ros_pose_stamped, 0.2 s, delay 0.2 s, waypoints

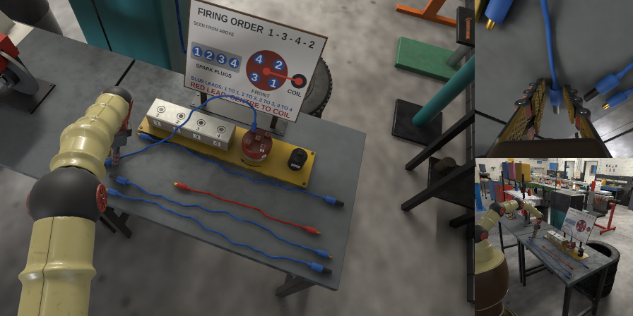R 648 442 26, -21 20 -96, -69 -72 0, 31. Base. Camera 323 -82 993, 46 13 -88, 39 -92 7
pose: {position: {x: 0.6483, y: 0.4425, z: 0.0258}, orientation: {x: -0.917, y: 0.369, z: 0.138, w: 0.055}}
gripper: {position: 0.0313}
base: {forward: 0.0000, left: 0.0000, turn_left: 0.000}

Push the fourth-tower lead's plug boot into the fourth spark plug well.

pose: {position: {x: 0.6466, y: 0.4425, z: 0.0244}, orientation: {x: -0.917, y: 0.368, z: 0.142, w: 0.052}}
gripper: {position: 0.0004}
base: {forward: 0.0006, left: 0.0000, turn_left: 0.000}
